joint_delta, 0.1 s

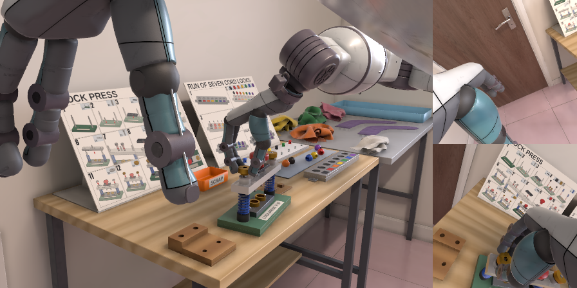R joints 134 45 -89 122 60 -92 90, 710 -103 143, 1 2 -100, 97 -23 0, 20, tips 21 38 153, 34 77 154, 9 79 154. L joints 132 85 -63 123 86 -88 37, 597 429 306, 0 0 -100, -100 0 0, 119, tips 22 14 152, 30 -130 154, 6 -130 154. Torso joints 268. Base. Camera 396 625 387, 45 -86 -24, -88 -47 2

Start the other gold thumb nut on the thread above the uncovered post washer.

R539423452454557354755485t502516495i499493498m499492497 L501500501499501500500500 T499 B500500500
